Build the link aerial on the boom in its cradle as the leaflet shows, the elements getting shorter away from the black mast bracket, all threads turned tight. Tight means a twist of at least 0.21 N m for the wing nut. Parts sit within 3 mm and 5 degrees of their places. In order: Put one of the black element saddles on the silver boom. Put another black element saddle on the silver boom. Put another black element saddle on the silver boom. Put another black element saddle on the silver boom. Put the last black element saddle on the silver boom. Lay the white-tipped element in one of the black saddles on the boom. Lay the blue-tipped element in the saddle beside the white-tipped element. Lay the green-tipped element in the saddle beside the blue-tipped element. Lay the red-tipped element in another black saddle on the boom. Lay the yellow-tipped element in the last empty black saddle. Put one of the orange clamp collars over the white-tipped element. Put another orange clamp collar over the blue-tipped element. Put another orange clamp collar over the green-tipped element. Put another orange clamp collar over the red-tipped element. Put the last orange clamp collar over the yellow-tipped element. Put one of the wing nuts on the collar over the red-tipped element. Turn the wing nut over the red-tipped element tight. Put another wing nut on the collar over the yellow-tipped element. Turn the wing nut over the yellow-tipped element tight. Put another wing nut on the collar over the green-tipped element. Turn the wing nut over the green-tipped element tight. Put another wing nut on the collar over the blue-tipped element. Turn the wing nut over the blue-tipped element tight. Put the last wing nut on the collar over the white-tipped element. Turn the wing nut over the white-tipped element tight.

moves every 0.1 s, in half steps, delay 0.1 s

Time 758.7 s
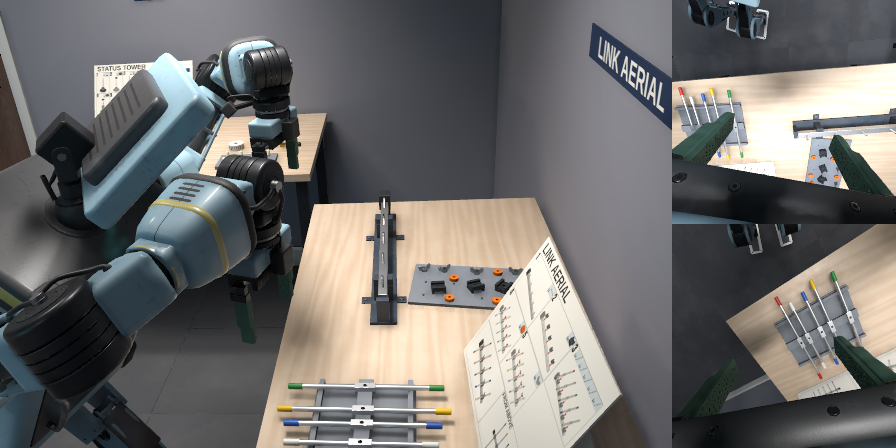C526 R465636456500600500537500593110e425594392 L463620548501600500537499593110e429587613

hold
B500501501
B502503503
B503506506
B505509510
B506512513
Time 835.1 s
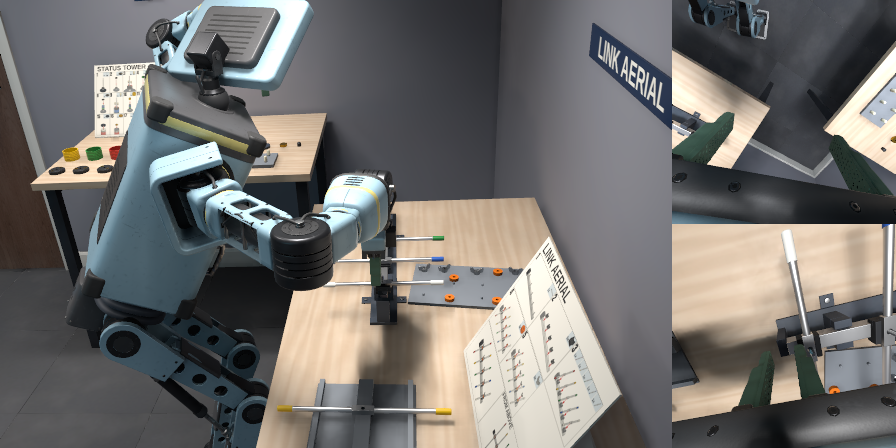C526 R507685546500600500508500600025e472626478 L438620709500600500473500596110e370587740

R485522376
R486522374
R486522374
R485522376498502499500e399514477 Le500500500
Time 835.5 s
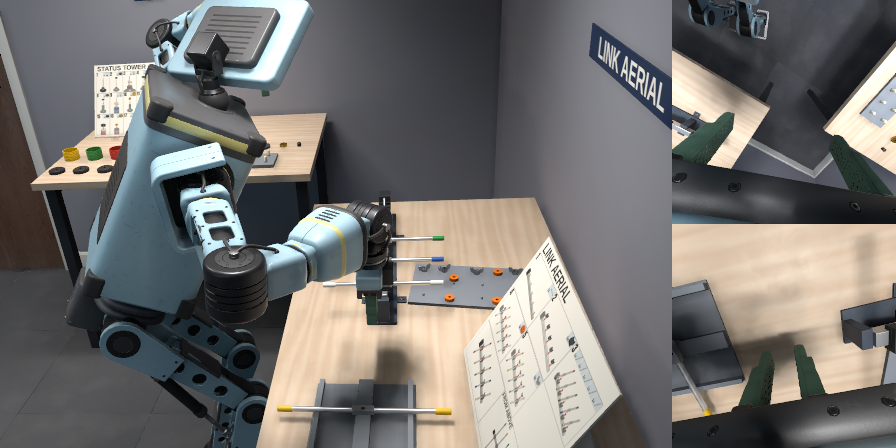C526 R504690519500600500509500600025e447629468 L438620709500600500473500596110e370587740

R485522376e410514485
R487522377e420512493
R485524376e434506496
R485524376e444504499
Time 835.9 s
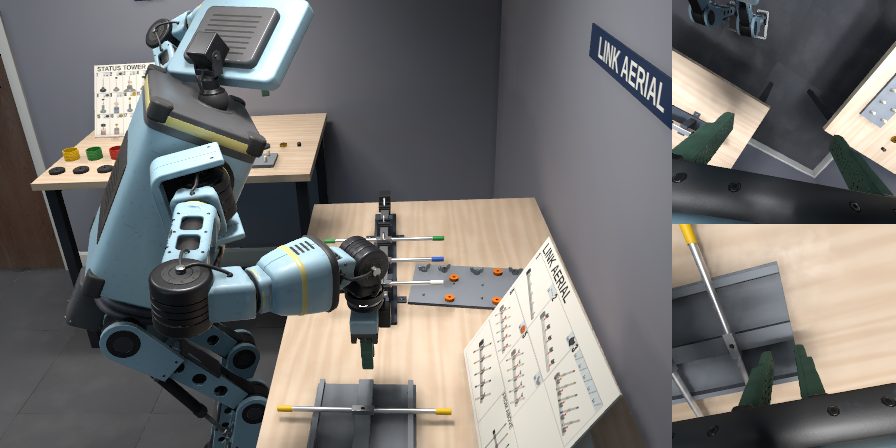C526 R500694492500600500509500600025e429631465 L438620709500600501473500596110e370587740

R486522374e457502499
R486520374498502499500e468504501
R484520378e479502500
R487520390e489502499
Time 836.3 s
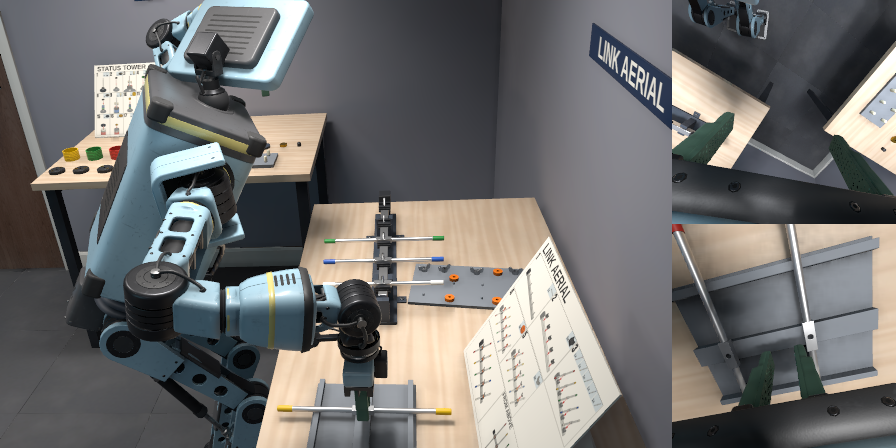C526 R497699464500600500510500599025e421632466 L438620709500600501473500596110e371587740

R491516411e498500499
R497508451e503502499
R500502487
hold
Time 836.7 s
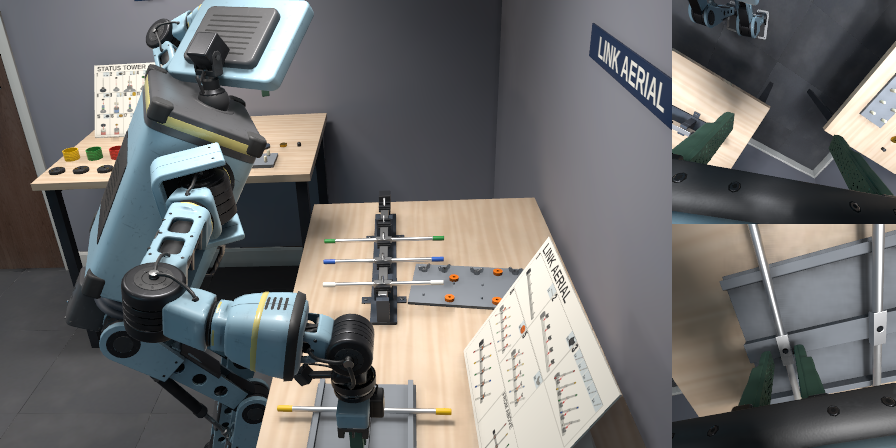C526 R495702452500600500510500599025e421632466 L438620709500600501473499596110e371587740

hold
R501510503
R501518503
R501518503
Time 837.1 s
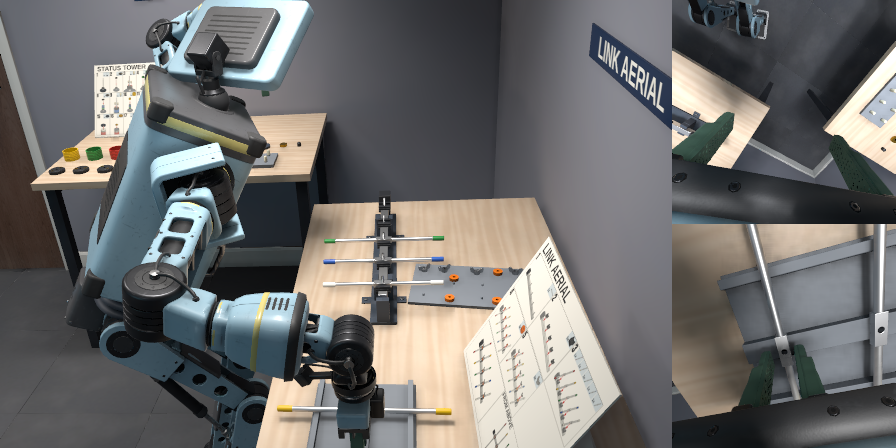C526 R495703453500600500510500599025e421632466 L438620709500600501473499596110e371587740

R502512501
R502506501
hold
hold
